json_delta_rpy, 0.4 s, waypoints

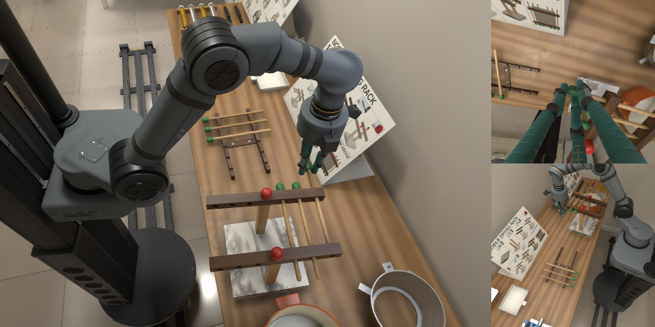R 576 -11 228, 0 -3 -100, 89 -45 1, 23. Base. Camera 358 -462 900, 7 57 -82, 100 -8 3

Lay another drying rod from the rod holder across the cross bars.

{"arm": {"position": {"x": -5.6, "y": 8.1, "z": 3.5}, "rotation": {"roll": 0.7, "pitch": 0.3, "yaw": 0.9}, "grip": 0.00}, "base": {"forward": 0.0, "left": 0.1, "turn_left": 0.0}}
